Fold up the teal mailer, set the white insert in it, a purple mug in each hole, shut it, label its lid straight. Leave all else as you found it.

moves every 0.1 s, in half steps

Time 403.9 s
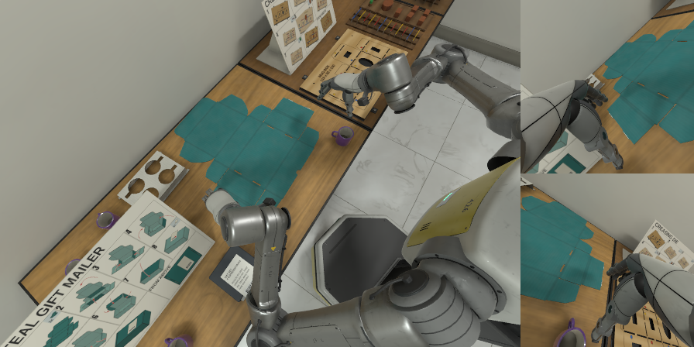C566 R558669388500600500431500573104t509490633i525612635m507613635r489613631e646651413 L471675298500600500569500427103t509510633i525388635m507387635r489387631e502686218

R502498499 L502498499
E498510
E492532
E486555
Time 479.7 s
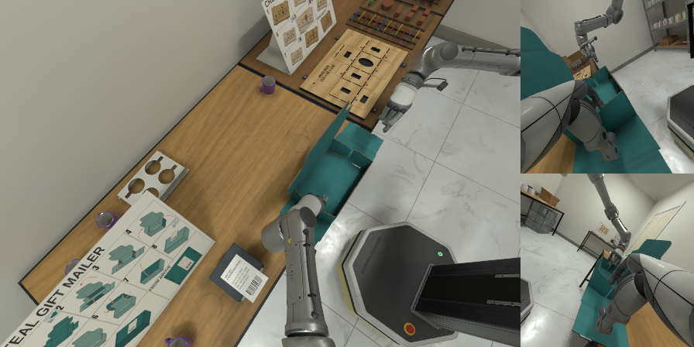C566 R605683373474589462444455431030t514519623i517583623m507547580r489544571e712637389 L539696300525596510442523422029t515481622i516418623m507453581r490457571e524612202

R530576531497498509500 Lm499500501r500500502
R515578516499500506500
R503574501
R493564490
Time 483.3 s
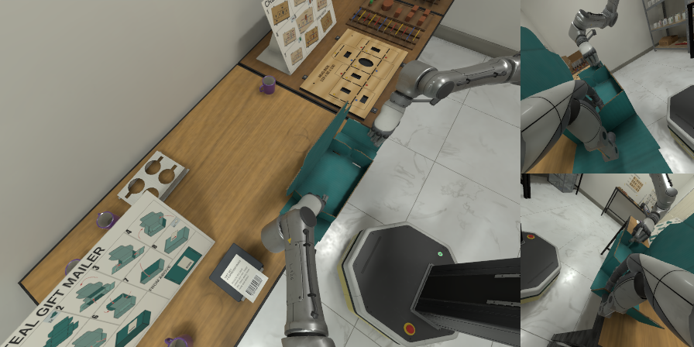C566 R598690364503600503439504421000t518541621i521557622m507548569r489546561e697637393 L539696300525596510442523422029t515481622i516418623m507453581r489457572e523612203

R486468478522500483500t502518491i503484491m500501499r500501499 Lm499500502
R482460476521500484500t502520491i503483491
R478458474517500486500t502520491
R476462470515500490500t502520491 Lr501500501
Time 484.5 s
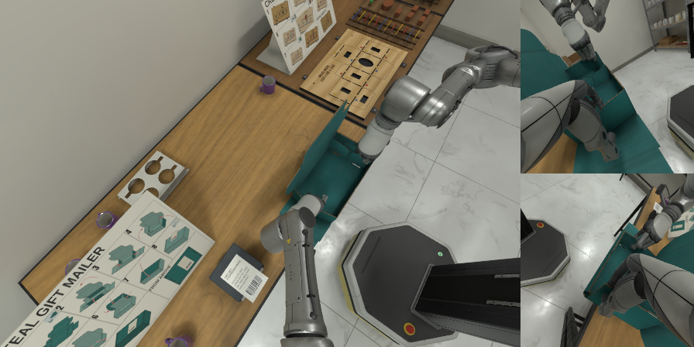C566 R582675344523592531443538427000t518542621i520556623m507548567r489546560e658635391 L538696300525596510442523422029t515481622i516418623m507453580r489456570e523611202

R495500492t502520490
Rt502520490
R502500499t502520490
R503500501t501516493i503487492
R508496509493498504500t500506498i501495497 Lm499500503
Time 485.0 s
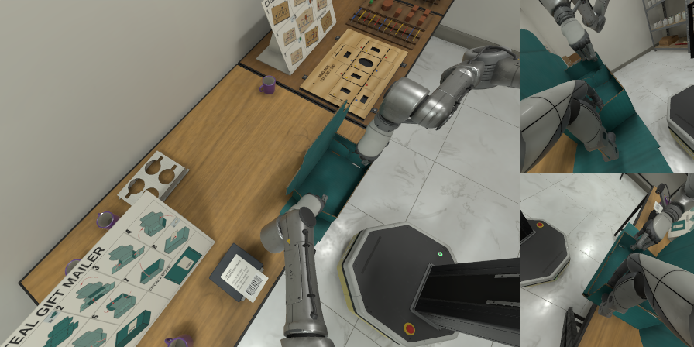C566 R582675344523592531443539427000t518542621i520556623m507548567r489546560e656635390 L538696300525596510442523422029t515481622i516418623m507453580r489457571e523611202

R517492520487498509500t500499500i500501500
R528490532481500515500
R534490542478500517500t500499500
R543494551476500518500t500499500i500501500
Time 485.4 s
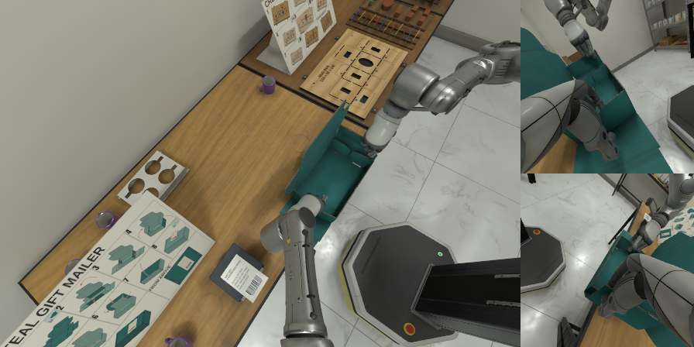C566 R587673350514597519441523423000t518540622i520557623m507548568r489546560e671634394 L538696300525596510442523422029t515481622i516418623m506453580r489457571e523611202

R546498556476500518500t500498500i500502500
R541490552478500517500t499493500i499508500m500500502r500499503 Lr499500502
R534480545481500515500t498490500i498512500m500499507r500498506 Lm501500503
R530480550478500517500t498489500i498513500m500498508r500497507 Lm501500502
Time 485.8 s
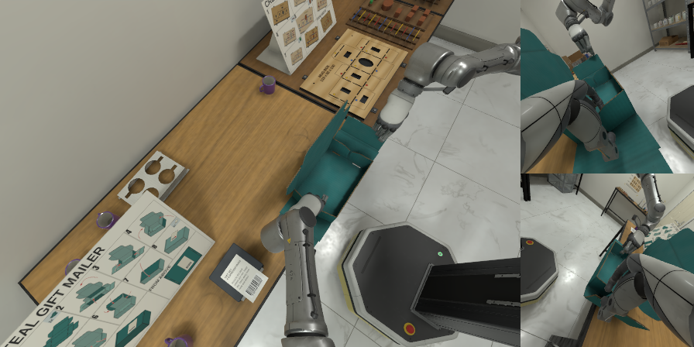C566 R595671360501600502439502420007t517533622i519565623m507548571r489545563e692630397 L538696300525596510442523422029t515481622i516418623m506453581r489457571e523612202

R529486563474500522500t498489500i498512500m499499508r500498507e571490495
R523494573473500525500t498489500i499511500m499500505e561502487
R517504575474500526500t498489504i499511502m500500503r500500503 Lr501500502
R513508575474498526500t497486507i499510505m500500502
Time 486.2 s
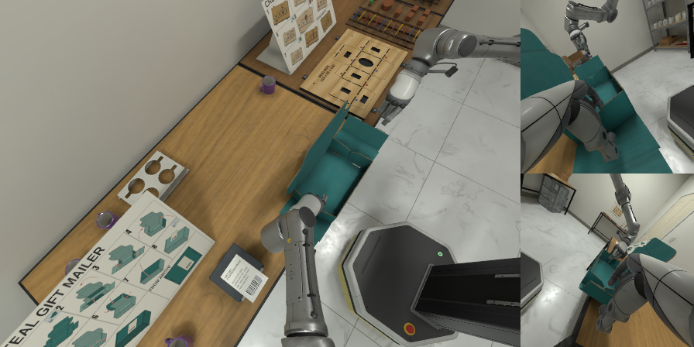C566 R599669374482597482442475423029t514519623i517581624m507547579r489543570e706630395 L538696300525596510442523422029t515481622i516418623m507453581r489457572e523612202

R513510572475498524500t498494505 L502512496
R511510564478500521500t500498501 Lm499500501
R509508554481500519500t500502499
R505504530488498510500 L503512498r501500501
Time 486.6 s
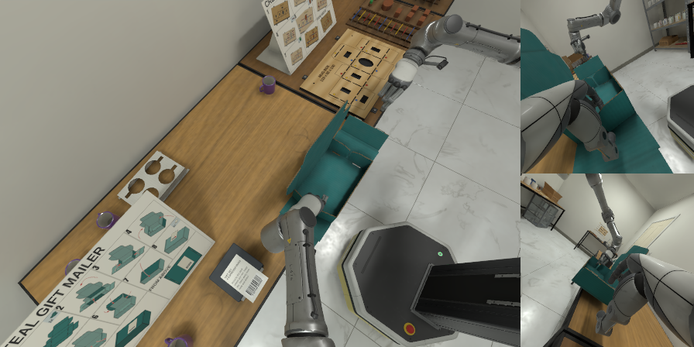C566 R601670388466588466449452429038t513513628i516587628m506547580r489543571e707635392 L538696300525596510442523422029t515481622i516418623m506453580r489457572e523612202

R501502509
Lr500500501
hold
hold
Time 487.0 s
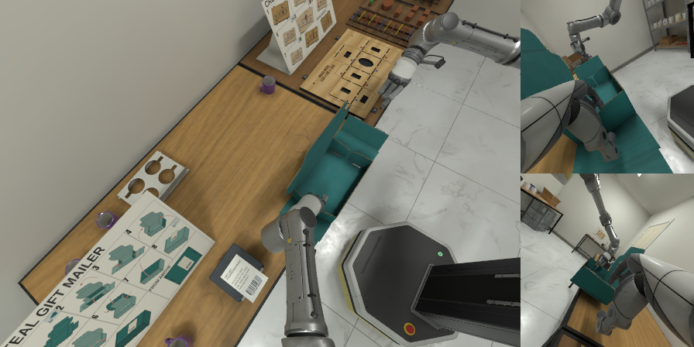C566 R601671389465587464450450429037t513514627i516587628m506547580r489543571e706636392 L539696300525596510442523422029t515481622i516418623m506454580r489457571e523612202

Lm500499502
hold
R499498498
Lr500499502
R499498498
hold
Lr500500503
Ri500501501m500500501 Lm501500503
Rt499496503i501507504m500501510r500499504
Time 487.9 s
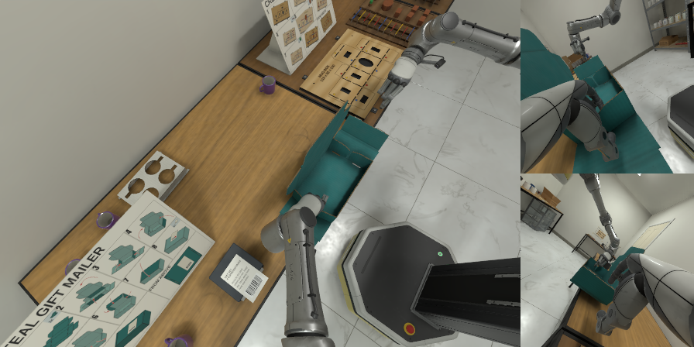C566 R600671389466587464450451429037t513514627i516588628m506547580r489543571e706636392 L539696300525596510442523422029t515481622i516418623m507453580r489457571e523612202

Rt497488506i504515507m499508531r499500524 Lm500500503
Rt496481506i506518506m499536549r498526552
Rt497484502i506513502m500560540r498554552 Lr500499502
Rm501553519r500566530
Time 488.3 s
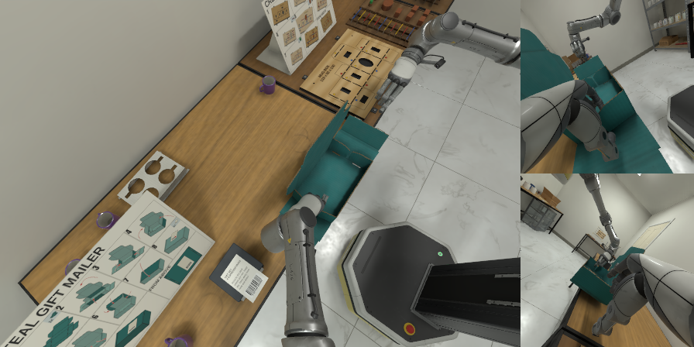C566 R600671389466587464450451429085t509495634i522609636m506582632r487568625e706636392 L539696300525596510442523422029t515481622i516418623m507453580r489457571e523612202

Rt499495499i503503499r502537508
Rm501510500r501516499
Rm500504500r500508499
R496504498498500504500t501506501i501501499m500495500r500500499
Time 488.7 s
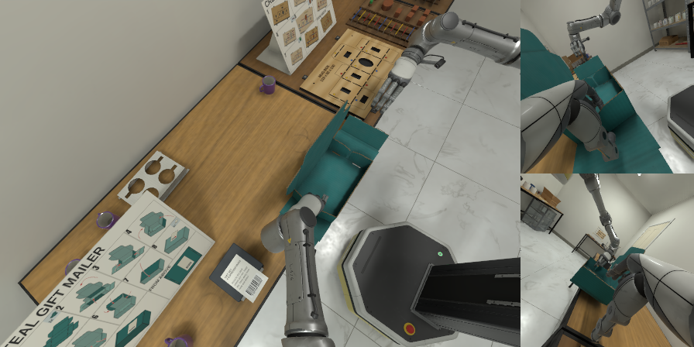C566 R600671389466587464450451429104t509490633i525609636m507612635r488610632e706636392 L539696300525596510442523422029t515481622i516418623m507453580r489456571e523612202

R491518497493500507500t501510501i500497500m500491500r500494499
R484530494487500509500t502511500i500494499m500489500r500490499
R477540494483498514500t502510500i500496498m500489500r500490500
R473546491479498516500t502510500i500497498m500489500r500490500 Lm499500502r500500501
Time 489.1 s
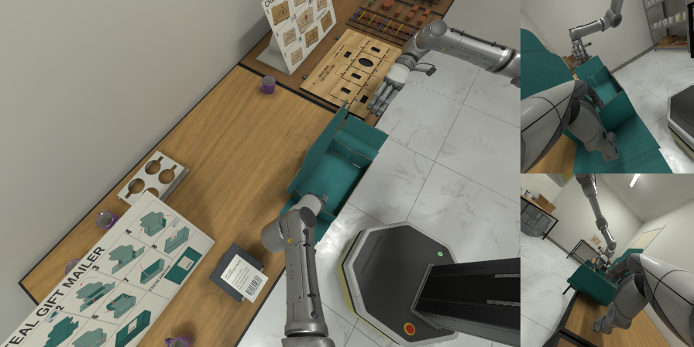C566 R597676388459580456454440434081t511503634i524601636m506599635r489600631e701642388 L539696300525596510442523422029t515481622i516418623m507453580r489456572e523612202

R472550490478498517500t502510500i500496499m500489500r500489500
R470542484479498516500t502510500i500493500m500490500r500489500
R466526470481498515500t501504500i500490500m500495500r500495500 L502510496
R462508460486498511500t501503500i500490500m500496500r500496500 Lm500499502r501500502
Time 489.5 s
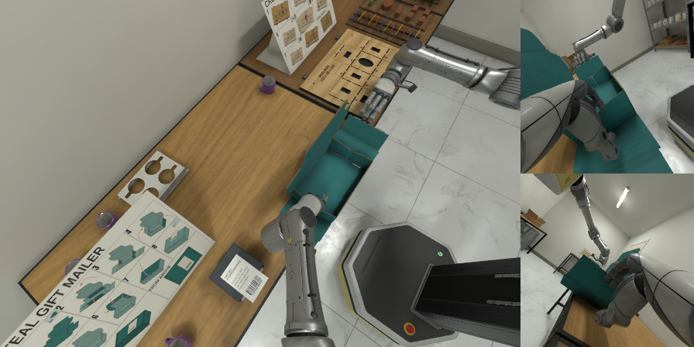C566 R590685384451566443464425445060t513514634i524593635m506587635r489587631e690651382 L538696300525596510442523422029t515481622i516418623m506453580r489457571e523611202

R465494456493500507500t500503500i500495500e478514488
R467488457498500504500i500495500 Lm501499502
R471486459498500501500t500504500i500497500m500498500
R472486461t501511499i500493500m500496499
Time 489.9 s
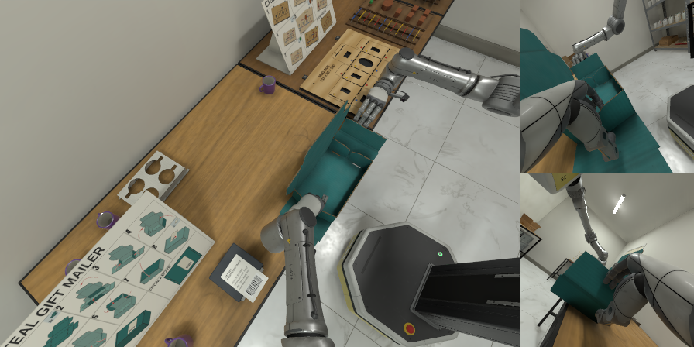C566 R582683374449562440467422448051t513517634i524585635m506584635r489585631e687654379 L538696300525596510442523422029t515481622i516418623m507453580r490457571e523611202

R471488462502500499500t500499500i501500500m500501500
R471490462503500498500t499497500m500502500 Lr499500502
R473494462507502496500 Lm499500501
R476496466510502493500i500502500
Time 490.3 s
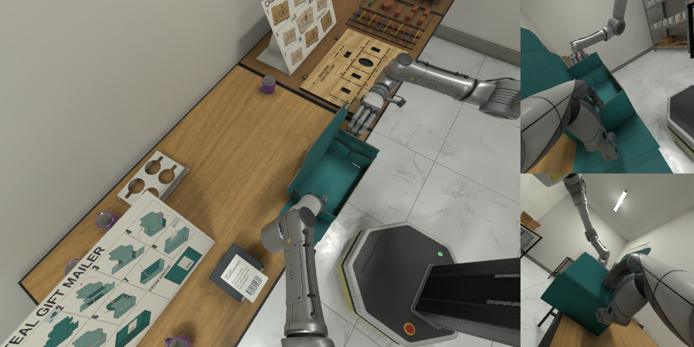C566 R576681366451564442465424446051t513518634i525584635m506585635r489585631e685656378 L538696300525596510442523422029t515481622i516418623m507453580r489457571e523611202

R476498466512502492500e493494507
R477502468513502491500e493490512 Lm500501502
R480504470517502486500 L503512498
R483506473521502484500
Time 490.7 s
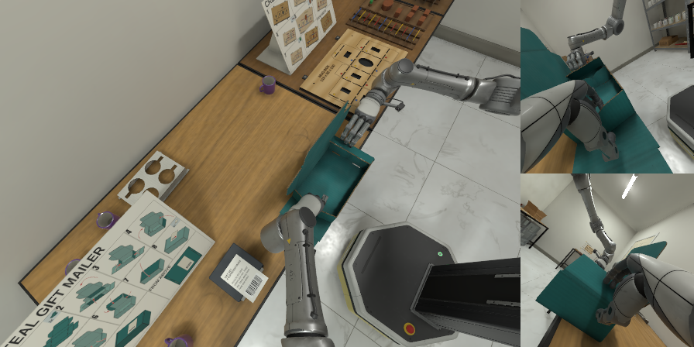C566 R571682360456574449458433438052t513517634i525586635m506585635r489585631e684654380 L538696300525596510442523422029t515481622i516418623m506454580r489457571e524612202

R485508476521502484500 Lr501500502
R488508482522502483500i500499500 L503510498
R490508485524502485500 Lm500499502
R491510487524502485500
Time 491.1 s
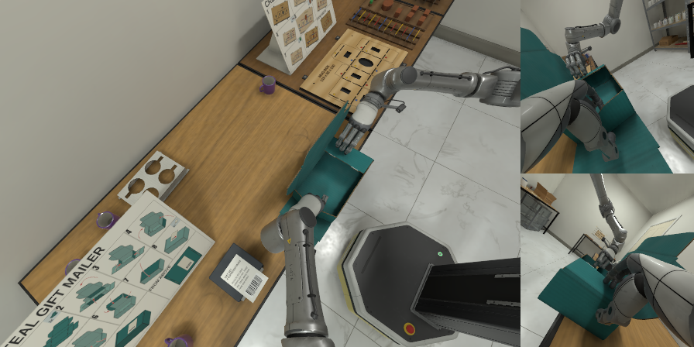C566 R569684356465586463450450429051t513517634i525585635m506584635r489585631e682649384 L538696300525596510442523422029t515481622i516418623m507454580r490457571e524612202

R493512490522502483500
R495512492522502483500
R497512492524502482500 Lm500499503
R498510494519502485500m500500501
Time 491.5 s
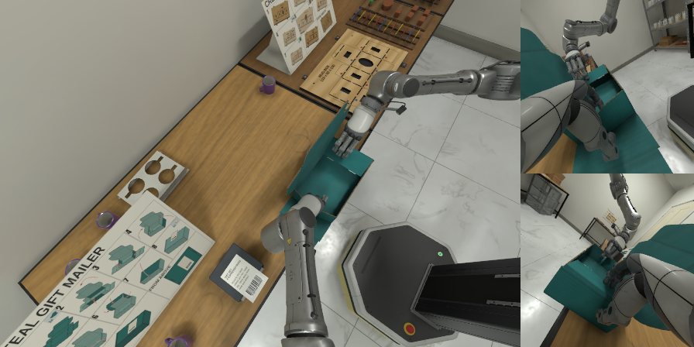C566 R568687355477595480444470423051t513517634i525584635m506585635r489585631e678645387 L538696300525596510442523422029t515481622i516418623m507453580r490457571e524612202

R499504498510502493500
Lm500500502r499499501
hold
hold
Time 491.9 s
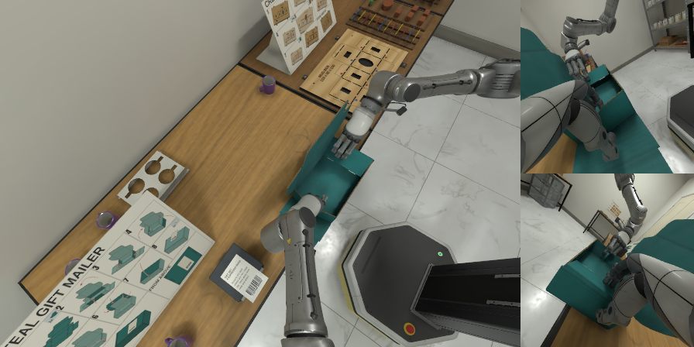C566 R568688355479596484443475422051t513517634i525585635m506586636r489585631e677645388 L538696300525596510442523422029t515481622i516418623m507453580r489457571e524612202

R499502498503500498500t500503500r500497500
R499504498507500493500t501505500r500495500
R499506498509500492500r500495500 Lr501500502
R499506498510502493500t501504500r500495500 L503512498
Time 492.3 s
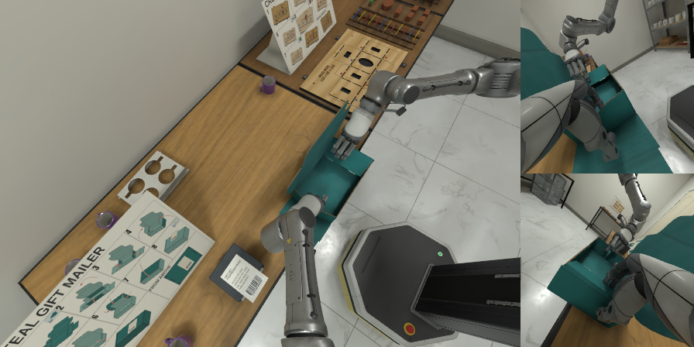C566 R568689355483598488442480421047t514521634i525585635m506585636r489581631e675644388 L538696300525596510442523422029t515481622i516418623m507453580r489456571e523612202

R501506497512502492500t500503500r500495500
R501506497512500492500t500503500m500499499r500495500 Lr500500503
R499506498509500492500t500503500r500495500
R499506498509500492500t500503500r500501500
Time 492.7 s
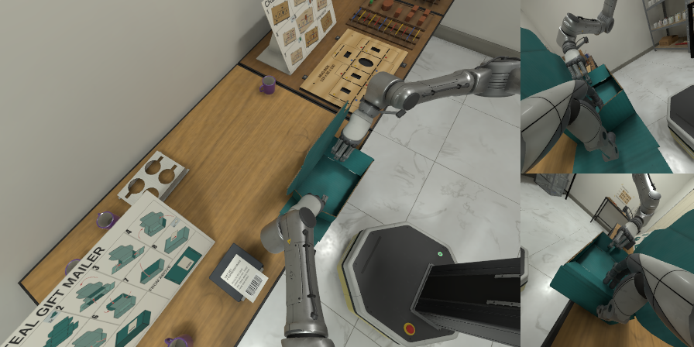C566 R568690354488599496440489420044t514524634i525584635m506584635r489575631e673643389 L538696300525596510442523422029t515481622i516418623m507453580r489457571e524612202

R500508500508500495500t500505499i500496500m500498500r500504500
R500508500508502495500t500505499
R502506499507500493500t500505499i500496500m500497500r500501500
R502506499506500494500t500505499i499496500
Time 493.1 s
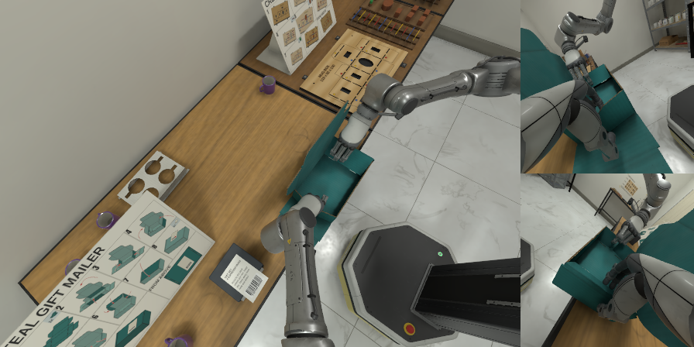C566 R568691355493600502440497420039t515527634i525582635m506582635r489579631e670642389 L538696300525596511442523422029t515481622i516418623m507453580r489457571e524612202

R500506500505500497500t500506499m500498500
R501506502503498498500t500507499i500496500m500498500r500499500
R501506502t500508499i500495500m500497500 Lm500501502
R503506501t500508498i500494499r500499500
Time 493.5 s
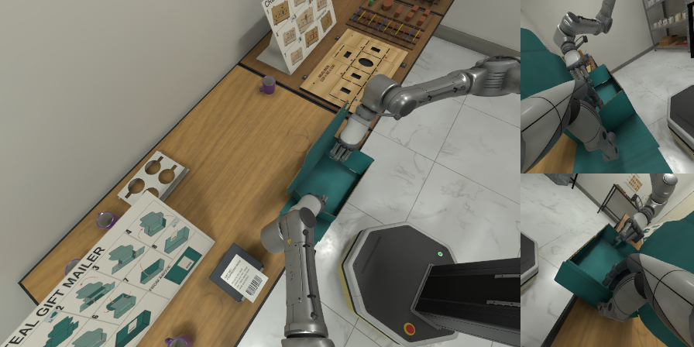C566 R568692355495600504440500420033t515530633i525579636m506579635r489578631e669642389 L538696300525596511442523422029t515481622i516418623m507453580r489457571e524612202

R503506501500498500500t500509498i500494499m500497500r500499500
R503506501t500510498i500493499m500497500r500498500
R501506502t499511498i499493499m500497499 Lm499499502
R501506502500498500500t499511497i499493498m500497499r500498500
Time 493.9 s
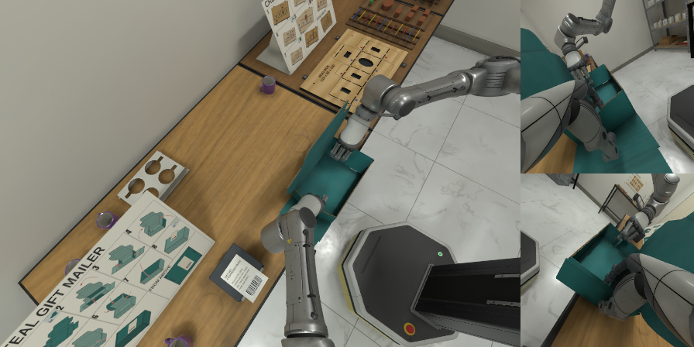C566 R569694356495600505441501419025t516534633i525575635m506576635r489576631e670642389 L538696300525596511442523422028t515481622i516418623m507454580r489457571e524612202

Rt499512497i499492498m500496499r500498500
R502504499t499512497r500498500 Lm500499503
R503504501500498500500t499513496i500492498r500498500
R501506502t499514495i500491498m500497499r500498500
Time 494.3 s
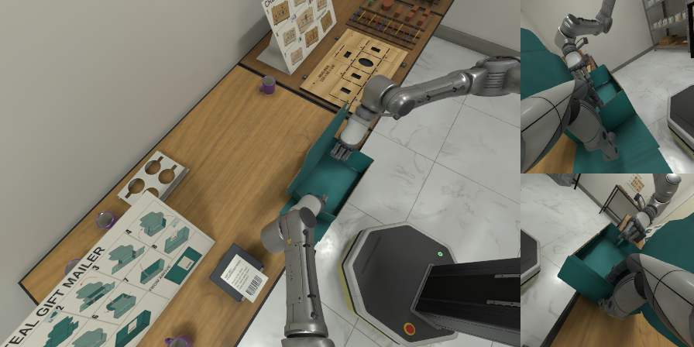C566 R569694356495600505442501419020t516537632i525573634m506573634r489574631e670642389 L538696300525596511442523422029t515481622i516418623m506453580r489457571e524612202

R501506502t499514495i499490498m500496499r500498500
R503506501500498500500t498514495m500496499r500497499
R503506501t498515495i499489497m500496499 Lm501499502
R504506502t498516495i499488497m500495499r500498500 Lr500500502
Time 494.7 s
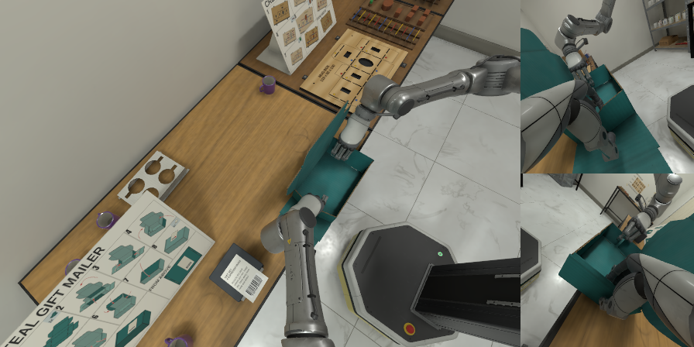C566 R569694357495600505443501418018t517539632i525573635m506572634r489571630e670642389 L538696300525596511442523422029t515481622i516418623m507453580r489457571e524612202

R504506502500498500500t498516495i499487497
R504506502t498517494i499486496m500494498r500498500 Lm500500502
R505506504t498518494i499485496m500493498r500496499 Lr501500501
R505506504499498498500t498518493i498484495m500492497
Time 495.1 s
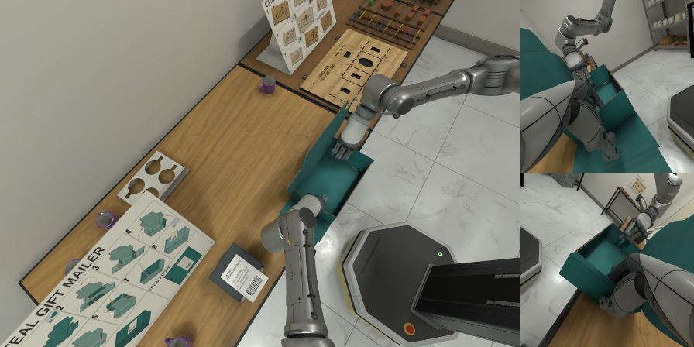C566 R569694357494600505444501417015t517541632i525573635m507572634r489570631e670642389 L538696300525596511442523422029t515481622i516418623m507453580r489457571e524612202

R505506504t497519493i498483495r500496499
R506506506500498500500t497519492i498482494m500491497r500496499 Lm499501502
Rt497519492
R506506506t496518493i498481494 Lr499499502
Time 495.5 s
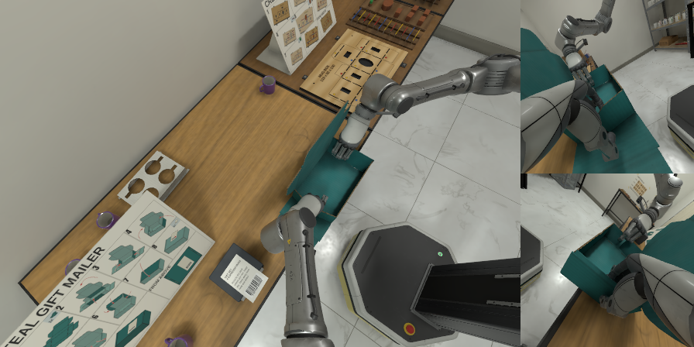C566 R569695357494600504445500417013t517542631i525573635m507572634r489570631e670641389 L538696300525596511442523422029t515481622i516418623m507453580r490457571e524612202

R506504506t496518493m499491497r500495499
Rt496517494
Rt495516494
Rt495517493i498481494m500490496r500494498 Lr500500502
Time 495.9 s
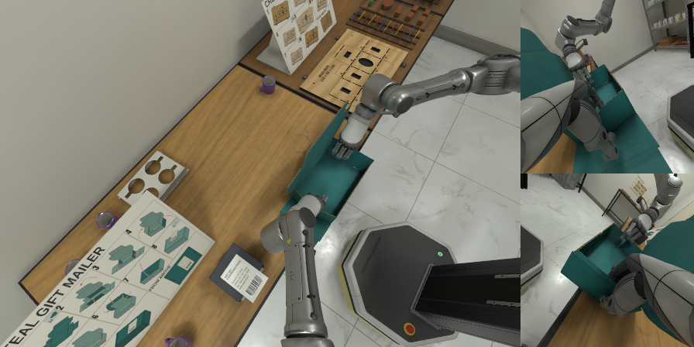C566 R570695358494600504445500417013t518543631i525572635m506571635r489569631e670641390 L538696299525596510442523422029t515481622i516418623m506454580r489456571e524612202

Rt495517493
Rt494517493
Rt494517493
Rt494517493
Rt493516494 Lm500499502
Rt493516494m499490496 Lr500501502
Rt493516494
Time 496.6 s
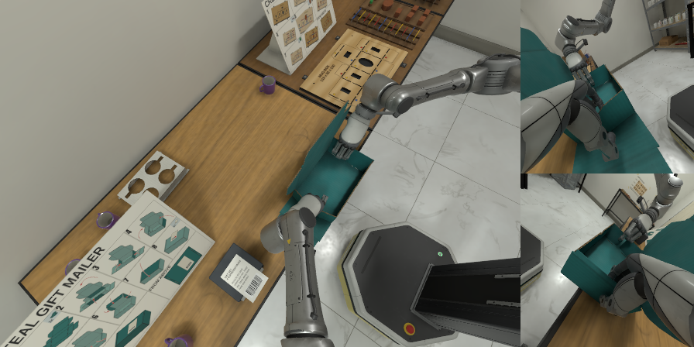C566 R570695358494600504445500417012t518543631i525572635m507571634r489569631e670641390 L538696300525596510442523422029t515481622i516418623m506453580r489456571e524612202

Rt493517494
Rt492517493m500490496 Lr501500501
R506502506t492517493i498481494 Lm501500502
Rt492517493
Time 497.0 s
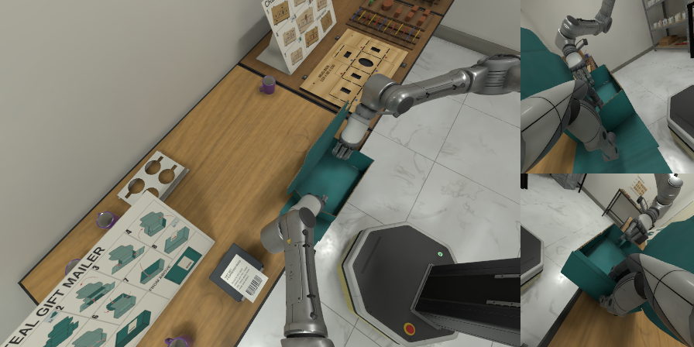C566 R570695358494600504445500417012t518543632i525571635m507570634r489568631e670641390 L538696300525596510442523422029t515481622i516418623m507453580r490457571e524612202

Rt492517493 L504510500
Rt492517493m500490496
Rt492517493
Rt492517493
Rt492517493m499490496r500495498 Lr499500502
Rt492517493 Lm499501502
Rt492517493
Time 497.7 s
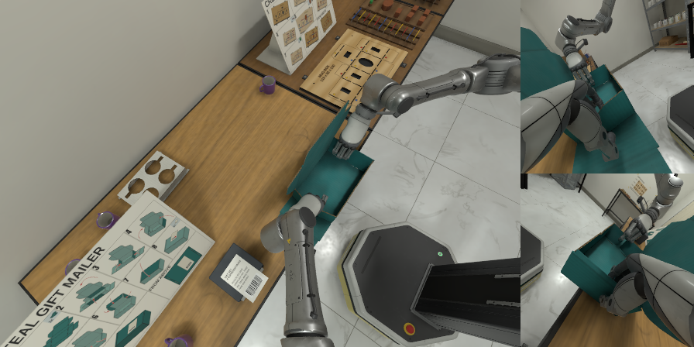C566 R570695358494600504445500417011t518543632i525571635m507570634r489568631e670641390 L538696300525596510442523422029t515481622i516418623m507453580r489457571e523612203

Rt492517493
Rt492517493
Rt492517493 Lr500499501
Rt492517493
Rt492517493
Rt492517493 Lm500499502
Rt492517493 Lr501500501
Rt492517493
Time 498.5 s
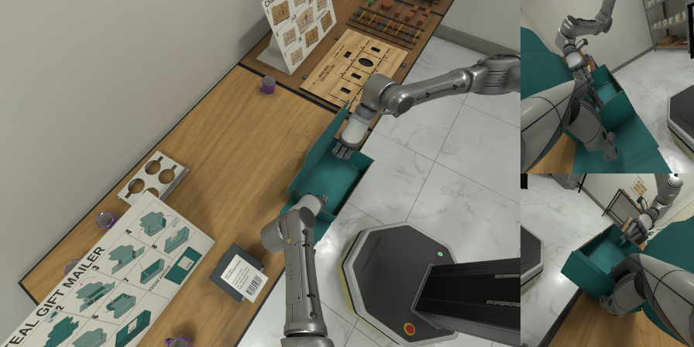C566 R570695358494600504445500417011t518543632i525571635m507570634r489568631e670641390 L538696300525596510442523422029t515481622i516418623m507453580r489456571e523612203

R503500505t492517493
R503498505t492517493 Lr500500502
R503496505t492517493
R502496503t492518493m500490496
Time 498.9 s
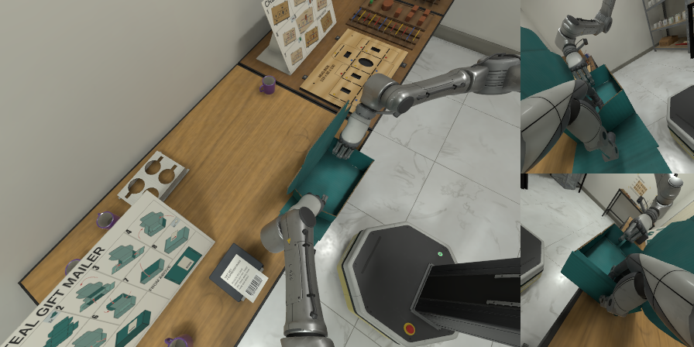C566 R570694358495600504445500417011t517543632i525571635m507570634r489568630e670641390 L538696300525596510442523422029t515481622i516418623m507453580r490456571e523612203

R502496503t492518493r501495498
Rt492518492
Rt492519492
Rt492519492r500496499 Lr500501502
Rt492519492
Rt492519492
Rt492519492
Rt492519492
Rt492519492 Lr499500501
Rt492519492
Rt492519492 Lr500499501
Rt492519492
Rt492519492
Rt492519492 Lm500501502
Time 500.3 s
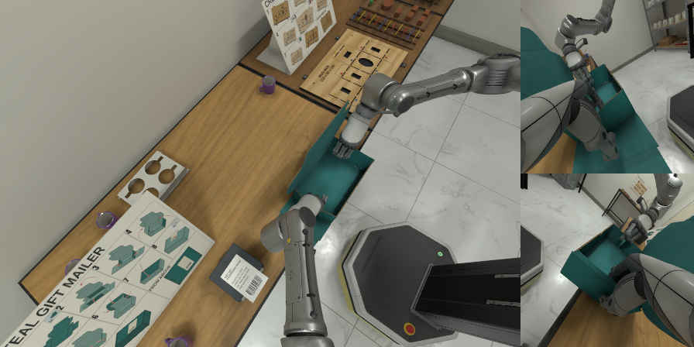C566 R570694358494600504445500417011t517542632i525570635m507569634r490567630e670641390 L538696300525596510442523422029t515481622i516418623m507453580r489457571e523612203

Rt492519492
R504496502t492519492
R502494503t492519492
R502494503t492519492
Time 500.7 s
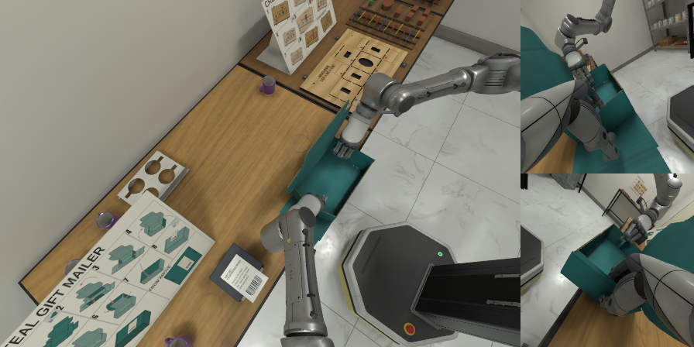C566 R570694358494600504445500417011t517542632i525570635m507569634r490567630e670641390 L538696300525596510442523422028t515481622i516418623m507454580r489456571e523612203

R502494503t492519492 Lm500499502
Rt492519492 Lr500500502
Rt492519492 L503510498
Rt492519492
Rt492519492m499490495
Rt492519492
Rt492519492
Rt492519492
Rt492519492
Rt492519492
Rt492519492
Rt492519492
Rt492519492 Lm499500502
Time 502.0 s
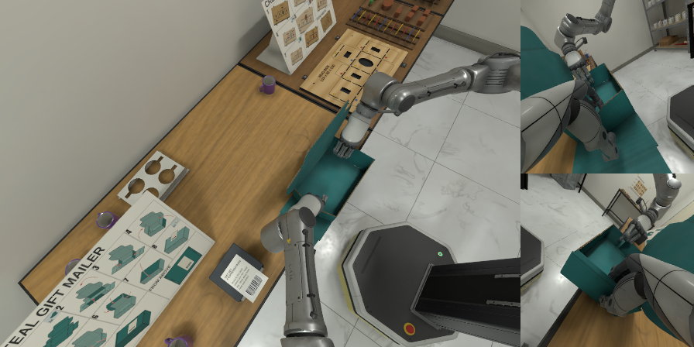C566 R570693358495600504445500417011t517542632i525570635m507569634r490567630e670641390 L538696300525596510442523422029t515481622i516418623m507453580r489457571e523612202

R502500499t492519492
Rt492519492
R501498502t492520492 Lr500501501
Rt492520492
